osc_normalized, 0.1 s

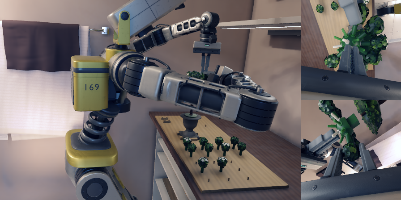R 395 15 1096, -7 100 -7, -35 -9 -93, 34. L 427 75 1122, 0 0 -100, -86 52 0, 4. Base. Camera -163 -886 1255, 33 91 -25, 94 -33 6

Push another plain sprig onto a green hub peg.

[0.000, 0.000, 0.000, 0.000, 0.000, 0.000, 0.41, 0.000, 0.000, 0.000, 0.000, 0.000, 0.000, 1.00, 0.000, 0.000, 0.000]
